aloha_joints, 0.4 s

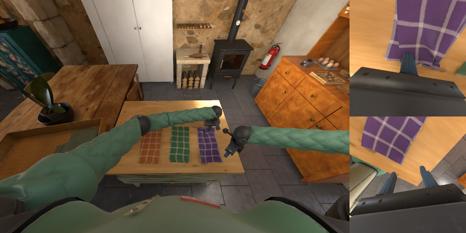R joints 64 73 -105 133 55 -68 24, 447 -344 887, 0 0 -100, 70 -71 0, 62. L joints 53 -2 -85 72 53 -83 -106, 681 -282 794, 1 0 -100, 0 100 0, 0. Torso joints 854. Base. Head 0 50. Camera 139 -7 1608, 64 0 -77, 0 -100 0
[0.934, -0.031, -1.489, 1.248, 0.924, -1.452, -1.857, 0.00, 1.118, 1.268, -1.832, 2.315, 0.956, -1.185, 0.411, 0.57, 0.854, 0.000, 0.000, 0.000, -0.002, 0.872]

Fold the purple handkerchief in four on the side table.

[0.933, -0.063, -1.489, 1.214, 0.922, -1.448, -1.858, 0.00, 1.118, 1.268, -1.832, 2.315, 0.956, -1.186, 0.411, 0.57, 0.854, 0.000, 0.000, 0.000, -0.002, 0.872]
